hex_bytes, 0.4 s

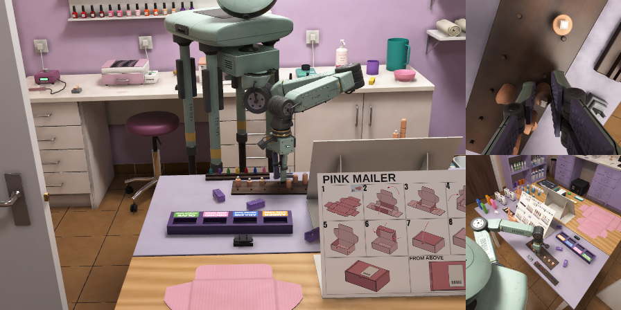R 140 791 1734, 0 100 0, -37 0 93, 17. Base. Camera 830, -1 38 93, 100 4 0

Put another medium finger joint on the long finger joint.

8008027D6800800800FFF800800800
